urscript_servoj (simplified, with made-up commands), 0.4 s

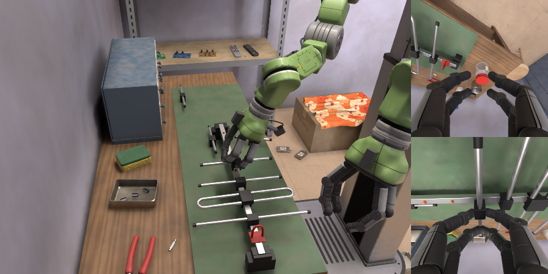R joints -48 20 6 73 131 98 108, 500 155 106, 43 0 -90, 0 100 0, 13, tips 18 -13 145, 18 16 145, -18 5 145, -18 -3 145. L joints 50 -28 44 104 149 118 32, 359 466 209, 37 20 -91, -48 88 0, 30, tips 19 23 147, 18 -23 146, -18 -22 146, -18 22 146. Torso joints 792. Base. Camera 660 844 683, -11 -80 -58, -99 14 -1
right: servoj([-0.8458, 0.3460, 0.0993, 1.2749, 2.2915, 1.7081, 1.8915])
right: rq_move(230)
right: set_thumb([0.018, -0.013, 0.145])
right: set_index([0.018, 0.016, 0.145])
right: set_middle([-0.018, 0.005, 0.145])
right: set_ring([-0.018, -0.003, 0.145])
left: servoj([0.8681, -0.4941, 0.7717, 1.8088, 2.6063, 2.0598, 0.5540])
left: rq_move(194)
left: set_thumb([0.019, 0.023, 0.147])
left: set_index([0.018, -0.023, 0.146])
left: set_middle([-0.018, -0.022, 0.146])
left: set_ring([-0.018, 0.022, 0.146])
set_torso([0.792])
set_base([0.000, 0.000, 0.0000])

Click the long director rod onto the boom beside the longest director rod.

right: servoj([-0.8371, 0.3563, 0.0651, 1.2343, 2.3377, 1.6239, 1.9414])
right: rq_move(255)
right: set_thumb([0.018, 0.024, 0.120])
right: set_index([0.018, -0.034, 0.106])
right: set_middle([-0.018, -0.042, 0.100])
right: set_ring([-0.018, 0.044, 0.099])
left: set_middle([-0.018, -0.023, 0.146])
left: set_ring([-0.018, 0.023, 0.146])
